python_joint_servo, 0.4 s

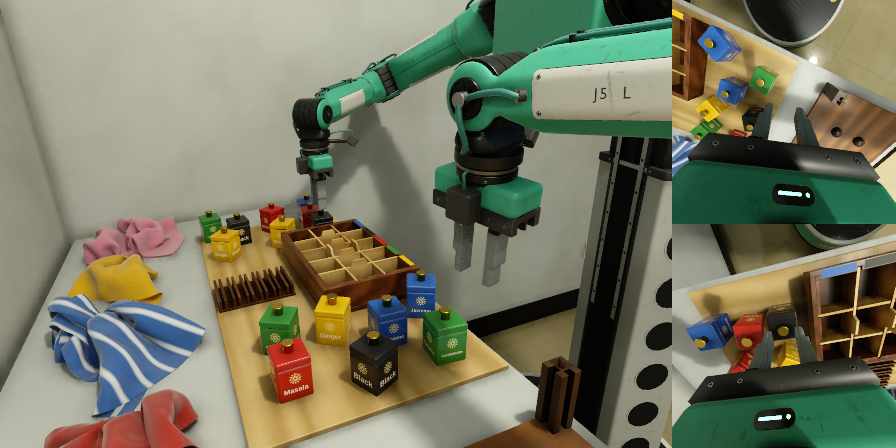R joints 57 52 -76 110 67 -85 42, 512 -254 864, 0 0 -100, -26 97 0, 32. L joints 44 76 -64 141 72 -80 93, 335 288 940, -2 -12 -99, -49 86 -9, 32. Torso joints 696. Base. Camera 527 753 1187, -5 -93 -35, -100 7 -6
right.servo_j([0.992, 0.902, -1.333, 1.916, 1.164, -1.478, 0.728])
right.gripper.move(0.032)
left.servo_j([0.767, 1.329, -1.120, 2.469, 1.264, -1.404, 1.618])
left.gripper.move(0.032)
torso.move(0.696)
base.move(0.000, 0.000, 0.000)

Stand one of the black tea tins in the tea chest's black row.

right.servo_j([0.992, 0.903, -1.333, 1.917, 1.164, -1.478, 0.728])
left.servo_j([0.964, 1.198, -1.305, 2.468, 1.247, -1.476, 1.601])
